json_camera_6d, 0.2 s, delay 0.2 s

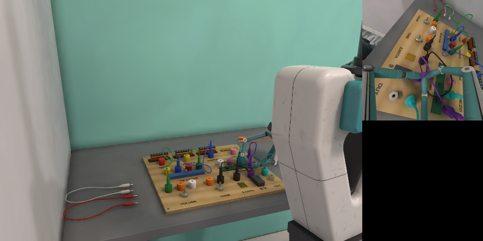R 224 176 1001, -63 76 13, -18 -31 93, 4, tips 0 -11 164, 7 6 167, -1 6 167. Base. Camera 516, -1 -95 -31
{"arm": {"position": [0.224, 0.176, 1.001], "rotation": [-0.752, -0.568, -0.334, -0.177, -0.313, 0.933], "gripper": 0.004, "thumb": [0.000, -0.011, 0.164], "index": [0.007, 0.006, 0.167], "middle": [-0.001, 0.006, 0.167]}, "base": [0.000, 0.000, 0.000]}

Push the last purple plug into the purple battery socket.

{"arm": {"position": [0.225, 0.182, 1.003], "rotation": [-0.759, -0.560, -0.331, -0.177, -0.312, 0.933], "gripper": 0.006, "thumb": [0.000, 0.002, 0.157], "index": [-0.010, -0.006, 0.154], "middle": [0.011, -0.007, 0.155]}, "base": [0.000, 0.000, 0.000]}
